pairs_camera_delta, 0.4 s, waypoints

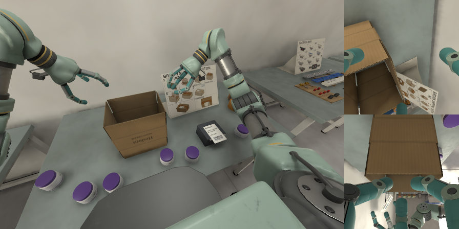R 7 -122 524, -65 68 33, -4 41 -91, 29, tips 0 -22 146, 19 11 147, -19 11 146. L -333 -110 474, 19 32 93, -63 -69 36, 112, tips 0 64 147, 55 -32 147, -56 -32 147. Base. Head -20 44. Camera 592, 0 -71 -70

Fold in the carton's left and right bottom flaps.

R: position x=-3 y=+0 z=-1 rotation rx=+0.0 ry=-0.1 rz=+0.0 grip=+1 thumb thumb_x=+0 thumb_y=+0 thumb_z=+0 index index_x=+1 index_y=+0 index_z=+0 middle middle_x=-1 middle_y=+0 middle_z=+1 | L: position x=-3 y=+1 z=+1 rotation rx=+0.0 ry=+0.0 rz=-0.2 grip=+1 thumb thumb_x=+0 thumb_y=+0 thumb_z=+0 index index_x=+0 index_y=+0 index_z=+0 middle middle_x=+0 middle_y=+0 middle_z=+0 | base forward=-6 left=-45 turn_left=-0.2
